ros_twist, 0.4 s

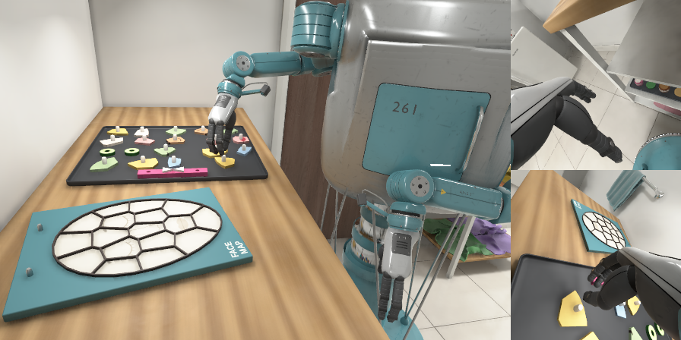R 69 -446 862, 1 0 -100, 98 -18 1, 18, tips 15 30 124, 24 63 125, 6 63 126. L 269 -21 681, -13 0 -99, -99 0 13, 96, tips 15 12 123, 21 -106 124, 4 -106 125. Base. Camera 849 -178 1181, -89 -20 -42, -24 97 6

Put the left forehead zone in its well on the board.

right_twist: {linear: {x: -0.058, y: -0.007, z: -0.001}, angular: {x: 0.01, y: 0.00, z: -0.30}}
right_gripper: {position: 0.018}
right_thumb: {thumb_x: 0.000, thumb_y: 0.000, thumb_z: 0.000}
right_index: {index_x: 0.000, index_y: 0.000, index_z: 0.000}
right_middle: {middle_x: 0.000, middle_y: 0.000, middle_z: 0.000}
left_twist: {linear: {x: 0.000, y: 0.000, z: 0.000}, angular: {x: 0.00, y: 0.00, z: 0.00}}
left_gripper: {position: 0.096}
left_thumb: {thumb_x: 0.000, thumb_y: 0.000, thumb_z: 0.000}
left_index: {index_x: 0.000, index_y: 0.000, index_z: 0.000}
left_middle: {middle_x: 0.000, middle_y: 0.000, middle_z: 0.000}
cmd_vel: {linear: {x: 0.000, y: 0.000}, angular: {z: 0.000}}
